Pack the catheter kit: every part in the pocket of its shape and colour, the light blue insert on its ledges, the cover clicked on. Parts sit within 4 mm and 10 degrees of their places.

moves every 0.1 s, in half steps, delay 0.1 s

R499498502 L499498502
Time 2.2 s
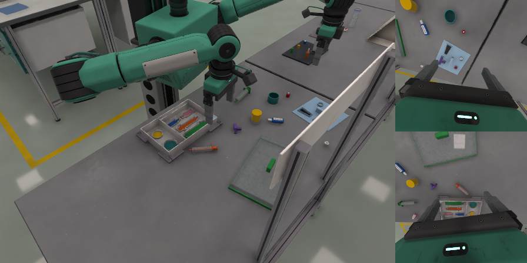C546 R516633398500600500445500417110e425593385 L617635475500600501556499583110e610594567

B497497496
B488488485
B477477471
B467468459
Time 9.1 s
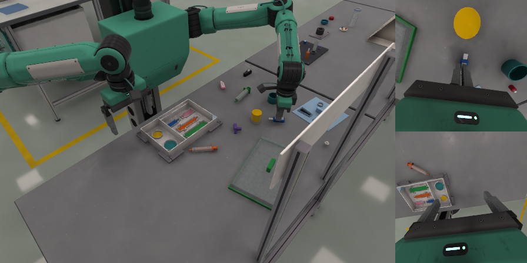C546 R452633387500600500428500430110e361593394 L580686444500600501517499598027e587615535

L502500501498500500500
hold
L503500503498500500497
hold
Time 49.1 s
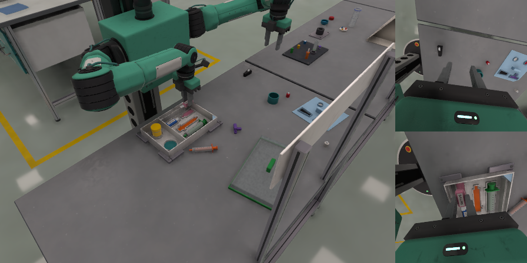C546 R488676458500600498570499429020e435602386 L581647519500600500570500429045e583625605

R496544499e511524495
R496536501
R498524500
R498514500
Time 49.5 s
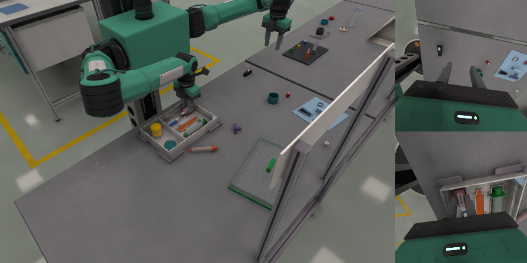C546 R488684458500600498570499429020e437606385 L581647518500600500570500429045e583625605

R498508500
R498506500
R498502499500500498508
hold
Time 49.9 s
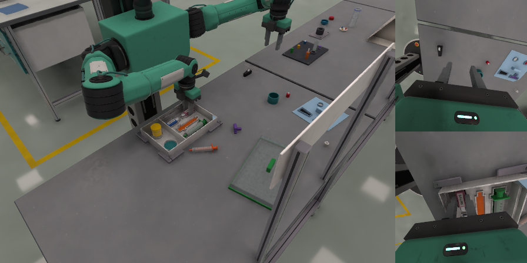C546 R488686458501600498570498429021e438607385 L581647518500600500570500429045e583625605

R496498501
hold
hold
hold
R498490500
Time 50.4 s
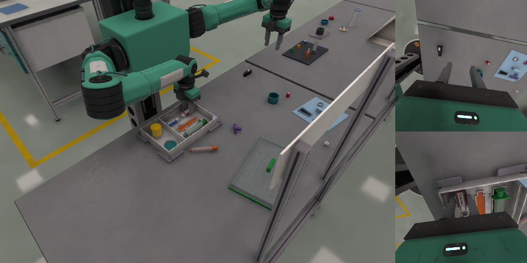C546 R488686458501600498570498429028e438607385 L581647518500600500570500429045e583625605

R498480500
R498464499
R500452498
R502446489500504500500e476470502
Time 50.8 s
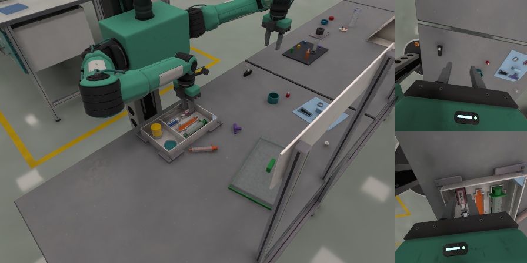C546 R488680458501600498570498429028e436604385 L581647518500600500570500429045e583625605

R505446476500508500504e469474499
R512458454500518500500e459488491
R518474436500526500500e456500486
R522488421500530500500e458510485
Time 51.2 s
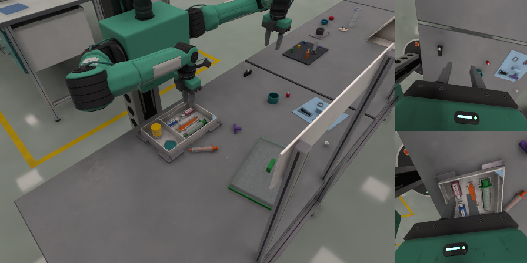C546 R490671453501600498565498424028e430600385 L581647519500600500570500429045e583625605

R526496412500534500500e459512485
R528500407500536500500e464512488
R528500407500536500500e471512490
R526502408500536500500e475514491
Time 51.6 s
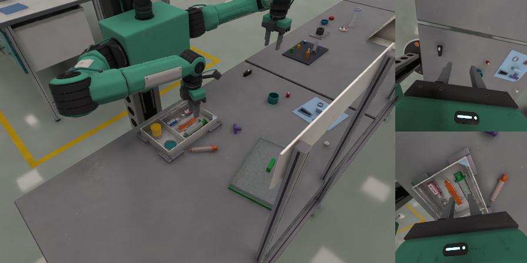C546 R495670434500600499544499410032e421602382 L581647518500600500570500429045e583625605

R526504410500536498500e482516492
R524510418500534498500e490514494
R520514429498528500500
R514514447498520500500
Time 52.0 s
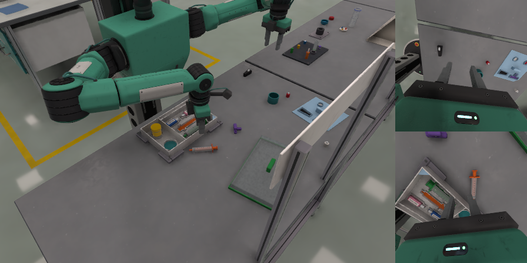C546 R501671415500600500519500402032e416605380 L581646518500600500570500429045e583625605

R509510467500514498500
R503504485
hold
hold
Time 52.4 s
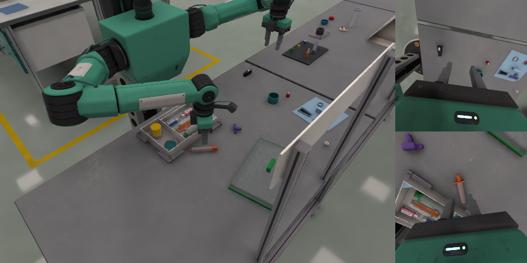C546 R504674406500600499507499400032e416607379 L581647518500600500570500429045e583625605

hold
hold
R498512500
R498526500
R498540500
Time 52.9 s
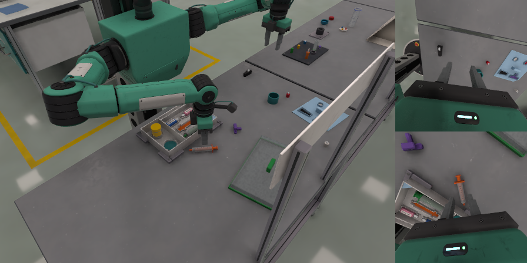C546 R504676407500600499508499400032e416609379 L581647519500600500570500429045e583625605

R498546500
R496542501
R496532501500498500497e506510499
R498520500500500500496
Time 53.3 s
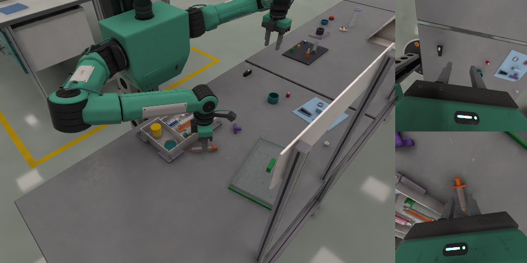C546 R504684406500600499508499400032e417612378 L581647518500600500570500429045e583625605

R498510500
R498502500500500500497
hold
hold
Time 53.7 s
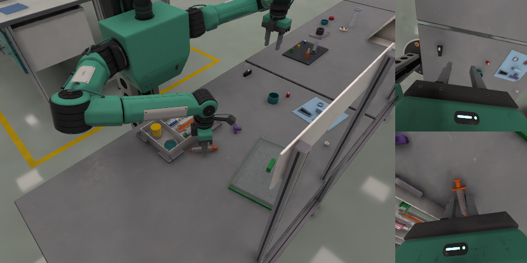C546 R504687407500600499508499400025e418613378 L581647518500600500570500429045e583625605

R498498499500500500497
hold
R498500500500500498497
hold
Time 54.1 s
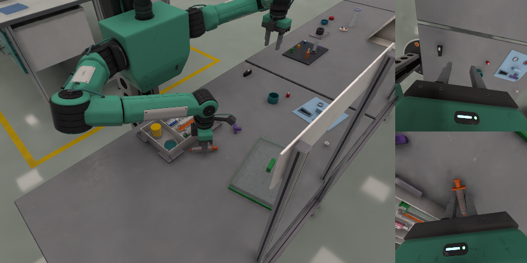C546 R504687406500600499508499400019e418613378 L581647518500600500570500429045e583625605

R498500500500500500500
hold
R498498500500500500497
R496498501500500500496
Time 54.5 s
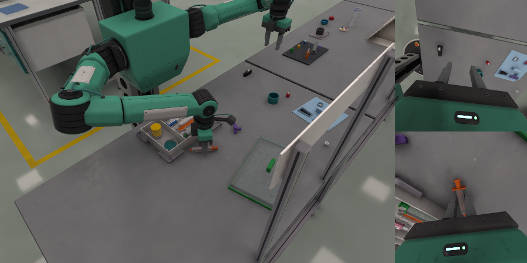C546 R504687406500600499508499400019e418613378 L581647518500600500570500429045e583625605

R496498501500500500497
R498498500
hold
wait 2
R498490500
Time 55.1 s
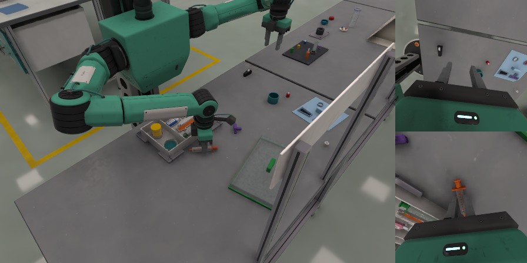C546 R504687406500600499508499400015e418613378 L581647518500600500570500429045e583625605

R498478500
R498460500
R498448500
R495440503500508500500
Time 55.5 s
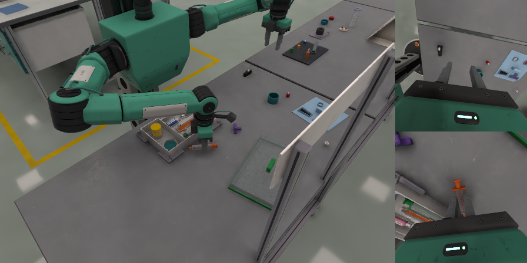C546 R504683407500600499508499400015e417611378 L581647518500600500570500429045e583625605

R494442508500518500500
R492456516500530500500e498470509
R489472523500542500500
R486486526500554500500
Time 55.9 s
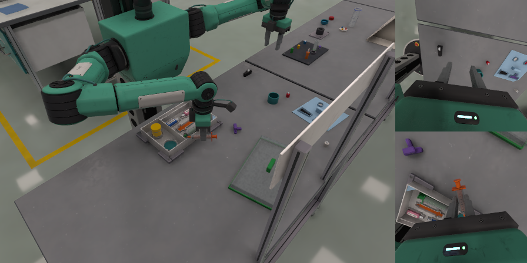C546 R503671409500600499491499400015e415604380 L581647518500600500570500429045e583625605

R482496529500562500500
R481500531500564502500e501484506
R483498533502562501500e502480508
R485498532500564500500
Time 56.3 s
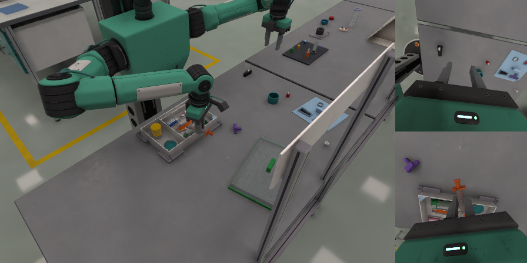C546 R500670415499600499453499412015e415602381 L581647518500600500570500429045e583625605

R483500531500564500500
R483498531500564500500
R483498531500564500500e499480506
R483498533500564500500e502476510
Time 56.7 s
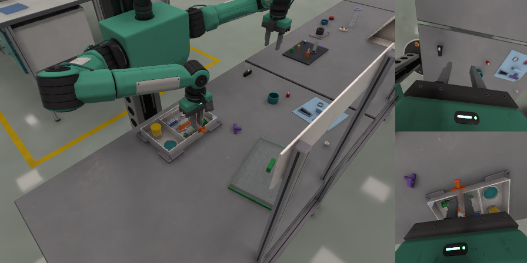C546 R497670422500600500417499444015e415598383 L581647518500600500570500429045e583625605

R483498533500564500500e502478510
R483498531500562500500e502480510
R483498531500564500500e502478510
R483498531500564500500e505478511
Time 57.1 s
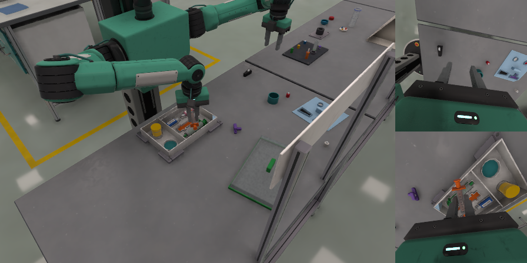C546 R494670428500600500401500488015e415592385 L581647518500600500570500429045e583625605

R483498531500564500500e505476511
R483502531500564500500e507476513
R483504531500562500500
R484506528500558498500
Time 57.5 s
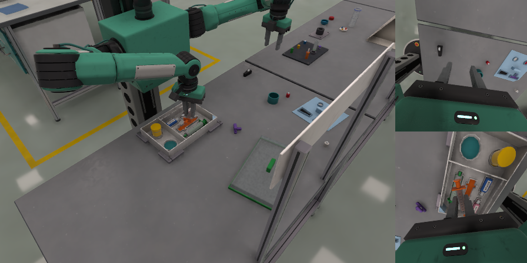C546 R490670436500600500409500541015e417586388 L581647518500600500570500429045e583625605

R485510524500550500500
R490510517500536500500
R492508510500522500500
R495504505500510500500
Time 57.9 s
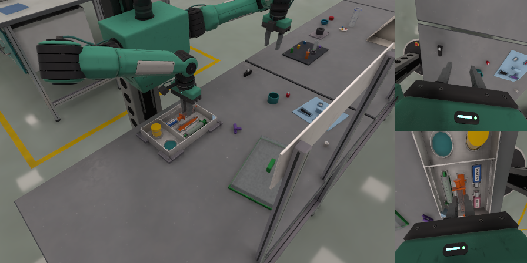C546 R488672441500600499426501567015e418584390 L581647519500600500570500429045e583625605

hold
hold
R498510500500500498500
R498524500e510508498
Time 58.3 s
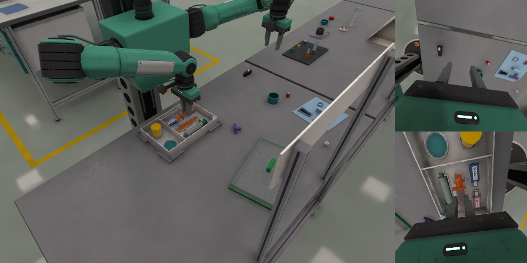C546 R488673441500600499429501571015e419584390 L581647518500600500570500429045e583625605

R496538501e516512496
R496546501e521518493
R498540500e519518492
R498530500e515516492
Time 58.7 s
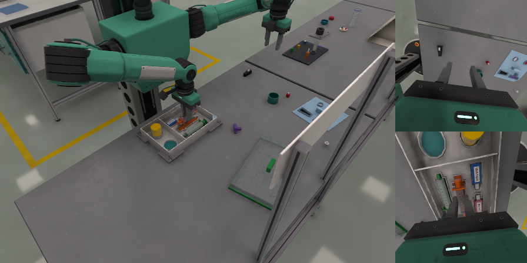C546 R487681441501600499429501571015e422586389 L581647518500600500570500429045e583625605

R498520499e509512496
R498512499e505506497
R498506500e504504499
R497502503502500500508e502502500
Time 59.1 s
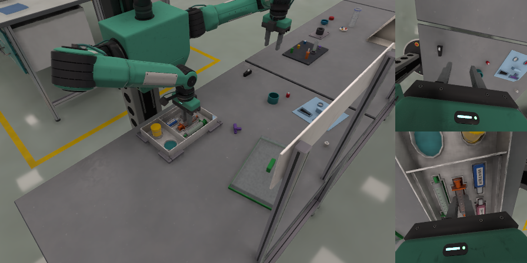C546 R488686441501600499429501571015e424588389 L581647518500600500570500429045e583625605

R498500500e500502498
Re502502500
hold
hold
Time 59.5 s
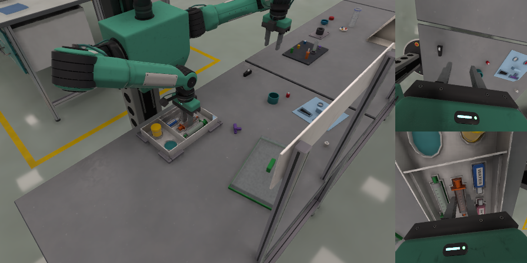C546 R488686441501600500429501571023e424588389 L581647518500600500570500429045e583625605

hold
R496488501 L497500495500506500517
R496474501 L497506486500516500500
R498454500 L498512474500528500500
R498438499 L498518464500540500500
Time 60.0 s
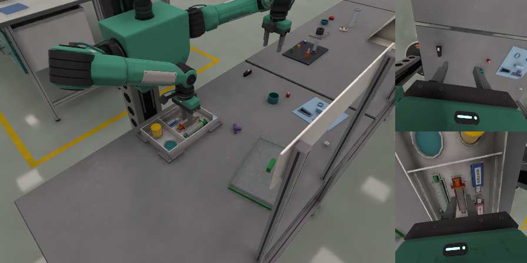C546 R487683441501600500429501570023e423587389 L581648516500600500564500423062e583625604

R491424490 L498524455500550500500
R480416478 L499526451500556500500
R464410461e412482502 L498526447498558500500e516500455
R452412444e396490502 L495528446498558500500e514500456
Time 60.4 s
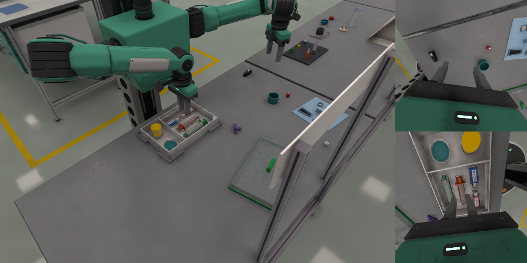C546 R485666438501600500429501570023e413583390 L581654506499600501530501405062e586626596

R441418432 L498526447500558498500e516506453
R433430423 L498528449500558498500e515510449
R430450420 L498528449500558498500e513510450
R429468418 L498530449498558500500e511510450
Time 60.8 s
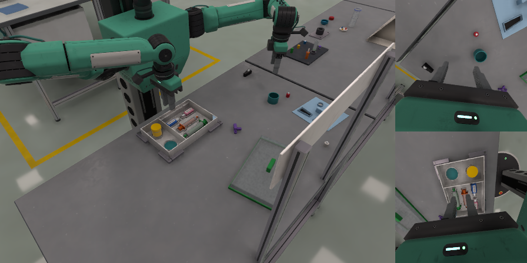C546 R472649423501600500429501571023e388583390 L581660495500600501487501401062e590627586

R431484418 L500532449500558500500e510510448
R432496419 L498534449500556498500e509512451
R432502419 L499540453498552499500e506516457
R431500418 L499540461498544500500e504514466
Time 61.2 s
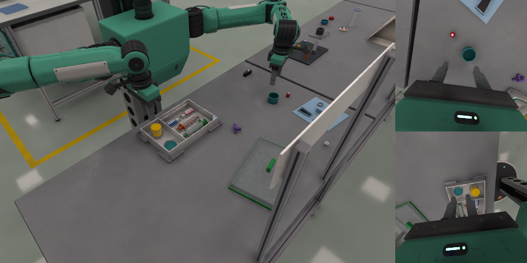C546 R455646403501600501429500571023e363598391 L581669482500600501442501418062e592630573

R431498418 L500534473500532500500e503514470
R430500420 L498524484500520500500e502510483
R432500419 L499512494498510499500e501504494
R432500419 L500504500
